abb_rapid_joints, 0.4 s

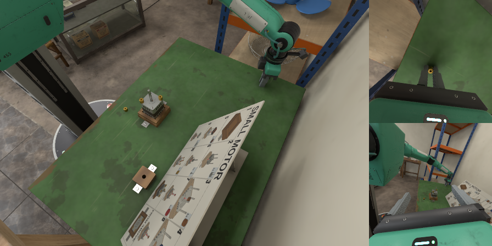R joints -26 49 44 133 -37 75 -82, 323 -309 329, 14 99 -7, 90 -10 42, 110. L joints 82 31 -110 34 -73 70 22, 773 450 12, 0 0 -100, 35 -94 0, 13. Torso joints 637. Base. Camera 795 -177 617, -27 42 -87, 84 54 0
T_ROB_R: MoveAbsJ [-26.2,48.5,44.0,132.6,-36.9,75.3,-81.8], vmax, fine, tool0;
T_ROB_R: g_MoveTo 110.0;
T_ROB_L: MoveAbsJ [81.9,31.2,-110.4,34.3,-72.9,70.1,22.0], vmax, fine, tool0;
T_ROB_L: g_MoveTo 12.8;
Set_torso [637.1];
Set_base [0.0,0.0,0.0];

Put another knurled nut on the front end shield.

T_ROB_L: MoveAbsJ [87.2,35.4,-111.9,48.7,-75.7,70.5,29.9], vmax, fine, tool0;
T_ROB_L: g_MoveTo 0.2;
Set_base [-0.2,0.0,0.0];
